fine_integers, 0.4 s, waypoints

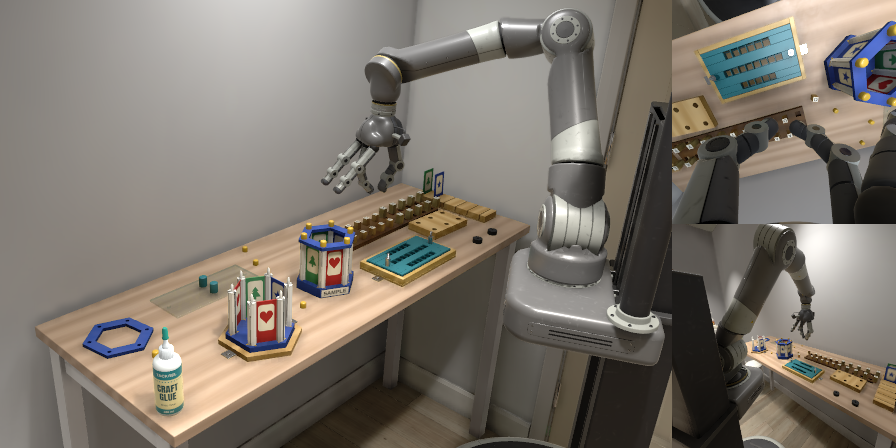R 512 -204 200, 2 3 -100, 70 72 3, 14, tips 0 -20 176, 30 124 157, 0 17 178, -30 125 157. Base. Camera 173 1352 788, 25 -88 -40, -96 -29 4
51194,-20376,20034,11770,29051,507,1352,0,-1955,17623,3034,12448,15724,0,1727,17820,-3034,12456,15691,0,0,0

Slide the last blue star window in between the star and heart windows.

48055,-34616,18732,16959,26087,408,1374,0,-1969,17619,3034,12391,15745,0,1737,17815,-3034,12439,15691,22,-4,0
